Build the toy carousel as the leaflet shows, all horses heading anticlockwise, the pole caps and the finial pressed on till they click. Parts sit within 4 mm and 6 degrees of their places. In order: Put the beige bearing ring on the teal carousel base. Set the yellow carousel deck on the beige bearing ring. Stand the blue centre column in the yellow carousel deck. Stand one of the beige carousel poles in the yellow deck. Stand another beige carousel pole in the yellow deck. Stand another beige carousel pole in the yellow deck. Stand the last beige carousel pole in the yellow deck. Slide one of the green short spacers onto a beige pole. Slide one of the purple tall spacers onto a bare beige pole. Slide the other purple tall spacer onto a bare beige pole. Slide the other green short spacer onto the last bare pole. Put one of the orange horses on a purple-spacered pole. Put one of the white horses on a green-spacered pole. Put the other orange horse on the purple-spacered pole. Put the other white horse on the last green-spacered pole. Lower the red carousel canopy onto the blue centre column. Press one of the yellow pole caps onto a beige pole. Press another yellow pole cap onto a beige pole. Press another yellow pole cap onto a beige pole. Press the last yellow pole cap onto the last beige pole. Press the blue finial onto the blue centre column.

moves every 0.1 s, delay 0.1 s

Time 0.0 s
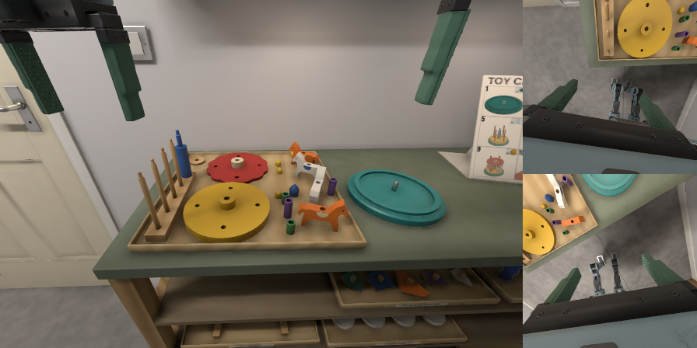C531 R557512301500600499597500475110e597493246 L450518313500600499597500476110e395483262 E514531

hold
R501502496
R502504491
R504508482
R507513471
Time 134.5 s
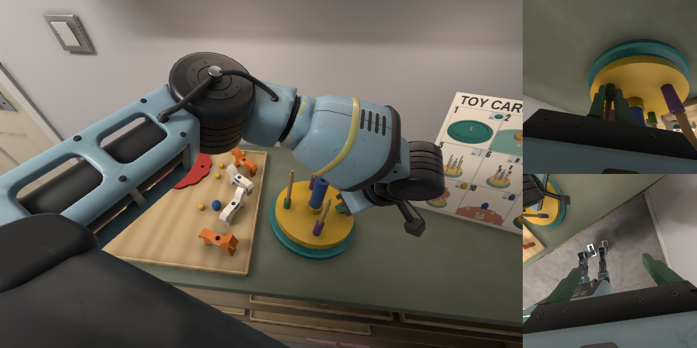C546 R576534250500600499592500460110e631516210 L550608324485592535408500461016e485533312 E523546

L500500500500500500514
hold
hold
L500499500
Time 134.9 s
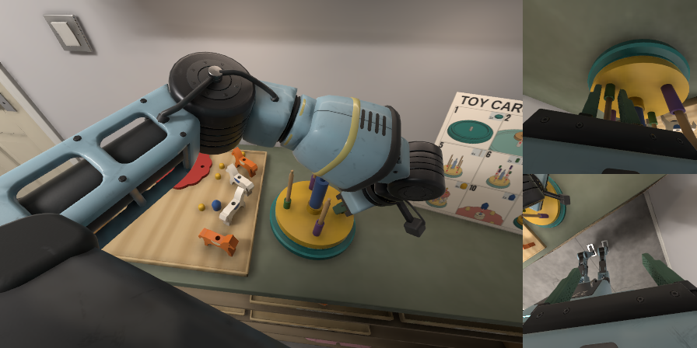C546 R576534250500600499592500460110e631516210 L550608324485592535408500461030e485533312 E523546

L500494500
L500485500e499489499
L500471500e498481498
L500459500e497478498
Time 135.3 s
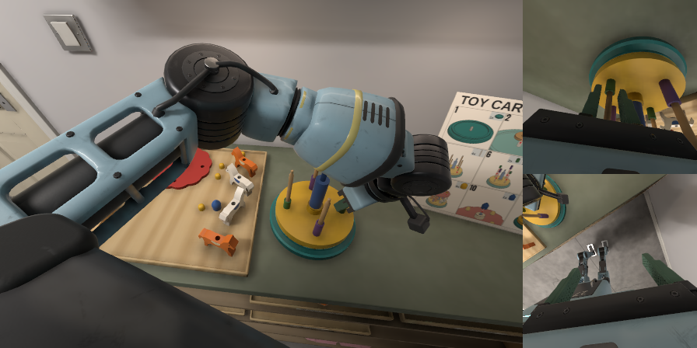C546 R576534250500600499592500460110e631516210 L550601324485592535408500461030e484528312 E523546

L500449500e493473497
Re500500500 L500443499e494471494
L500438500e495469492
L498444499499499500504e494473492
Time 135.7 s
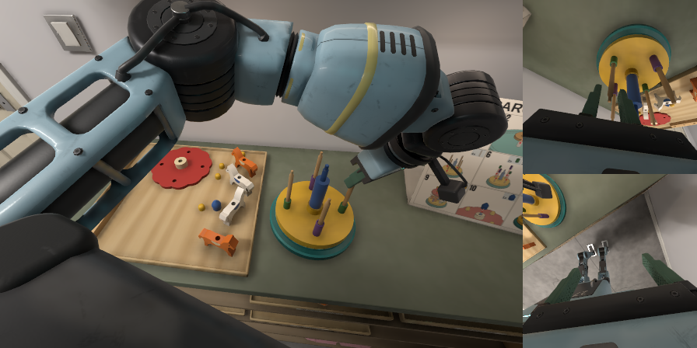C546 R576534250500600499592500460110e631515210 L550577324485593535408500461030e482516310 E523546

L492453497499497499500
L483469494498495498500
L471491492497492496500
L461509489496489494500
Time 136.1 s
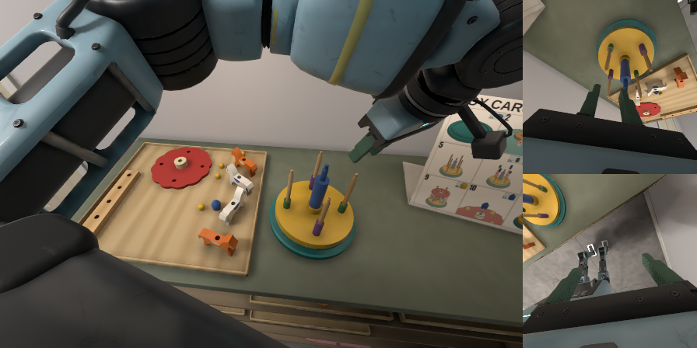C546 R576534250499600499592500460110e630515210 L543563322486594531411502455034e473508311 E523546

L454521486495486493500
L451528485494485493500e452506519
L449531484493484494500
L450531484493484494500
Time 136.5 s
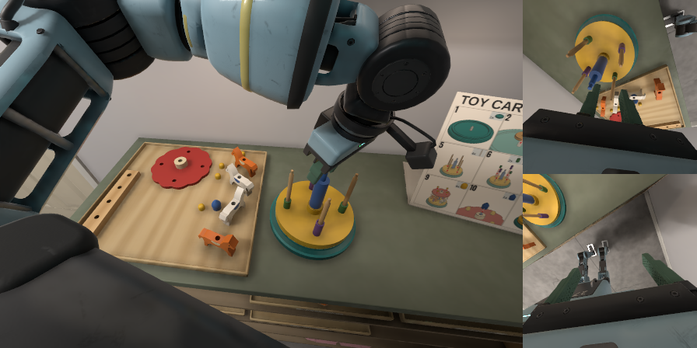C546 R576534250499600499592500460110e631515210 L522574316491597522423507436034e452511320 E523546

L450532484493484494500
L449531484492484495500
L448531483492483496500e447516503
L450530483493484496500
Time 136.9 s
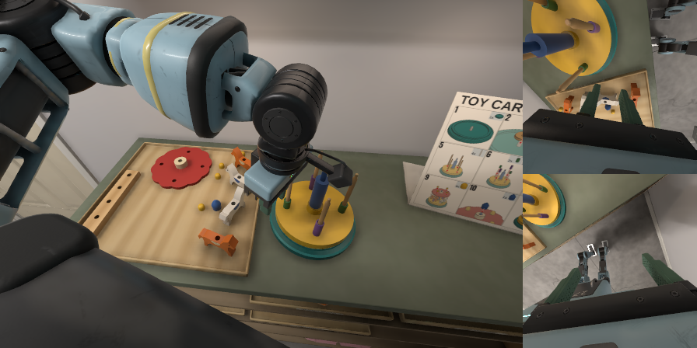C546 R576534250499600499592500460110e631515210 L500587309495599510442505419034e429518323 E523546

L455527485493486497500
L462523487494488497500
L473516491496491498500
L483510495497494499500
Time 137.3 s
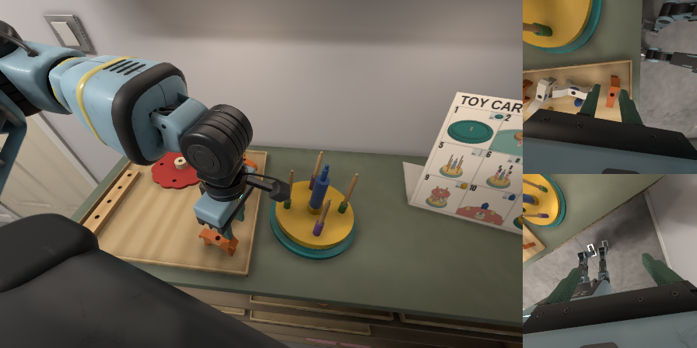C546 R576534250500600499592500460110e631516210 L484597303499600501458501409034e411526321 E523546

L492505498
hold
hold
hold
hold
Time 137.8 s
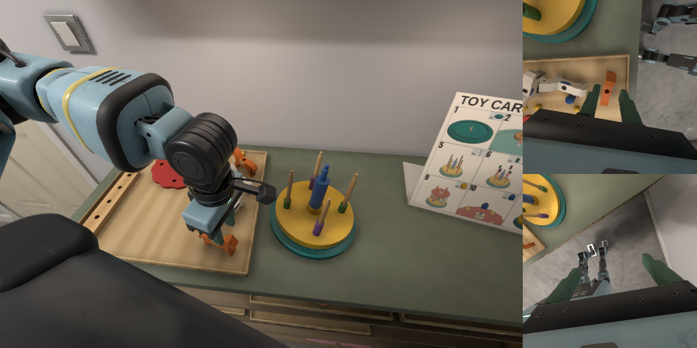C546 R576534250500600499592500460110e631516210 L482598303499600500460500408034e408527321 E523546

L500503500
L500507500
L500512500
L501516500
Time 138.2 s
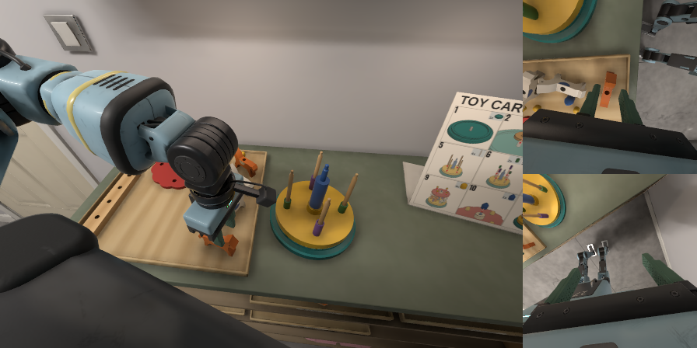C546 R576534250500600499592500460110e631516210 L482601303499600500460499409034e409529321 E523546

L501518501
L500517501e503507502
L499514500e504503501
L500508500e502501501
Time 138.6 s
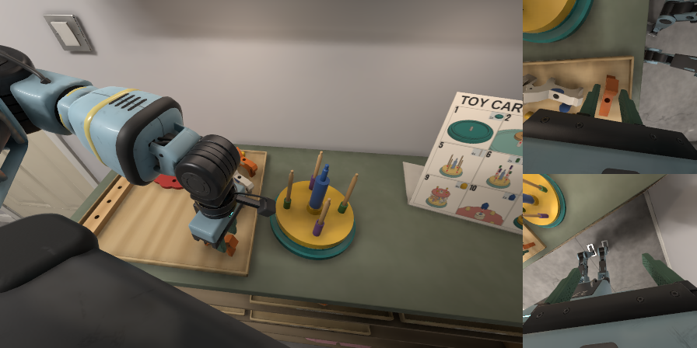C546 R576534250500600499592500460110e631516210 L482608303499600500460499408034e410532322 E523546

L500504500e502502500
Le501502500
hold
L500500499500500500475
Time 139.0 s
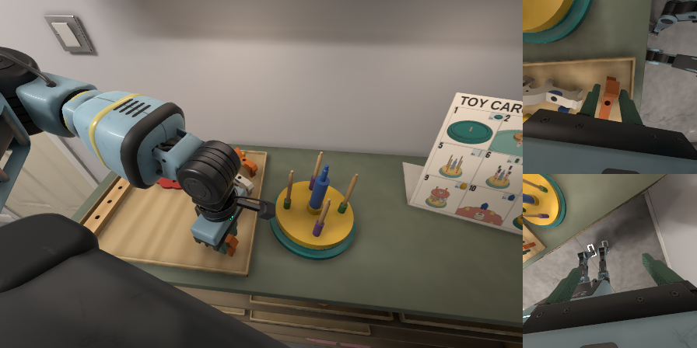C546 R576534250499600499592500460110e631516210 L482609303499600500460499408034e410532322 E523546

hold
L500500500
hold
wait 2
L500494500
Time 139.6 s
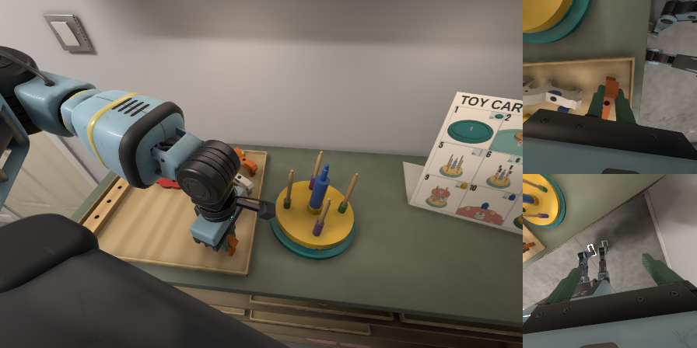C546 R576534250500600499592500460110e631515210 L482609303499600500460500409020e410532322 E523546

L500485500
L500471500
L501460500
L505453500500499500500
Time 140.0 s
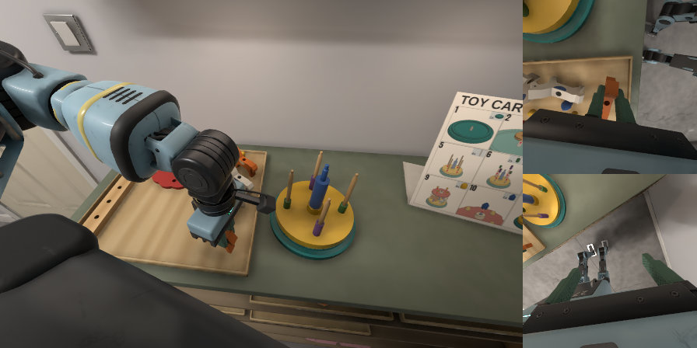C546 R576534250500600499592500460110e631515210 L482600303499600500460500409020e409527320 E523546

L512452501500498500500e507474496
L524456502500496501500e522472500
L535464504499495501500e534475503
L545470505499493500500e544480504
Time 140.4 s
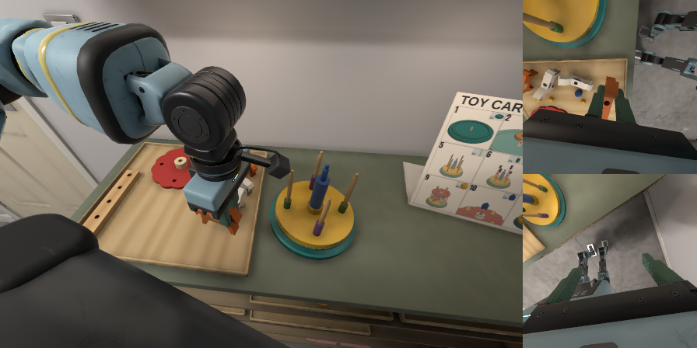C546 R576534250500600499592500460110e631515210 L490580304499600500464500407020e417516320 E523546

L552475505500492499500e549483503
L554477505500491500500e552484500
L555476505500491500500e551484496
L555477506501491499500
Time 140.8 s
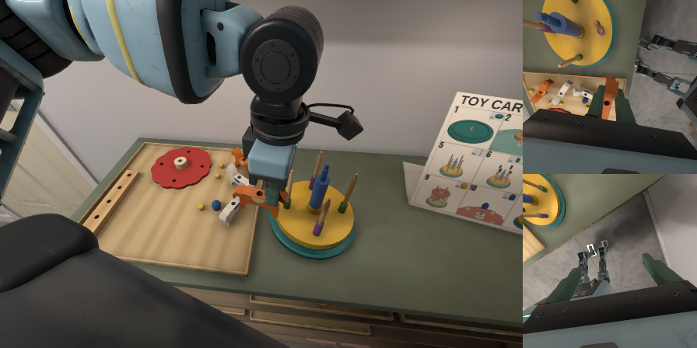C546 R576534250500600499592500460110e631515210 L512569306498600499476499403020e440508320 E523546

L552480506501492499500
L545489504500493499500
L536499504500494499500
L524511503e522504496
